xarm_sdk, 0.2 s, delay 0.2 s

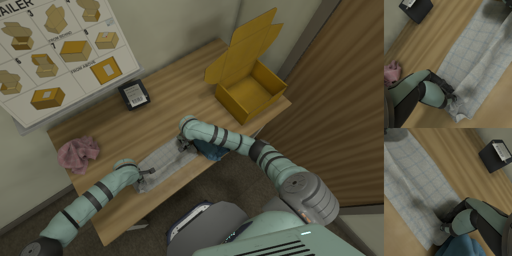R 437 -166 27, -47 -7 -88, 87 12 -47, 0, tips 11 34 104, 18 43 106, 3 43 105. L 435 81 27, -46 7 -88, -87 13 47, 0, tips 14 -34 104, 19 -45 106, 2 -38 104. Base. Camera 196 24 897, 32 -28 -91, -60 -80 3
right.set_servo_cartesian([437.1, -166.5, 26.6, -151.8, 0.3, 97.7])
right.set_gripper_position(0)
right.move_thumb(11.1, 33.8, 104.1)
right.move_index(18.3, 43.2, 105.8)
right.move_middle(2.9, 42.6, 105.2)
left.set_servo_cartesian([434.6, 81.5, 26.5, 152.2, -0.1, -98.5])
left.set_gripper_position(0)
left.move_thumb(14.1, -33.9, 103.8)
left.move_index(18.9, -44.8, 106.0)
left.move_middle(2.4, -38.2, 104.4)
base.move(0.0, 0.0, 0.0)

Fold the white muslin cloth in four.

right.set_servo_cartesian([433.5, -166.6, 31.0, -153.1, 0.0, 97.7])
right.set_gripper_position(407)
right.move_thumb(12.9, 11.6, 104.4)
right.move_index(17.7, 66.6, 104.6)
right.move_middle(3.5, 65.0, 105.3)
left.set_servo_cartesian([432.2, 82.3, 30.9, 153.6, 0.1, -98.1])
left.set_gripper_position(389)
left.move_thumb(12.2, -12.6, 104.1)
left.move_index(17.6, -66.3, 104.4)
left.move_middle(3.7, -61.1, 104.6)
base.move(0.0, 0.1, 0.0)
